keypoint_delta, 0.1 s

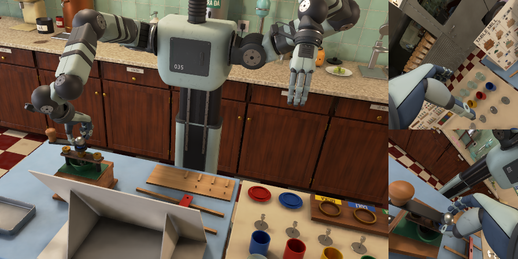R -321 571 885, -1 100 1, 53 -1 85, 33, tips 13 16 105, 20 62 106, 6 62 105, -8 34 55. L 259 330 763, 0 100 0, 25 0 97, 81, tips 13 10 103, 18 -89 104, 3 -89 105, -11 -90 102. Base. Camera 776, 3 51 86, 100 -6 0

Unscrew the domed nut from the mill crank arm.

R501500500503500503498500495t500500500i500500500m500500500r500500500 L502501499 B500500500
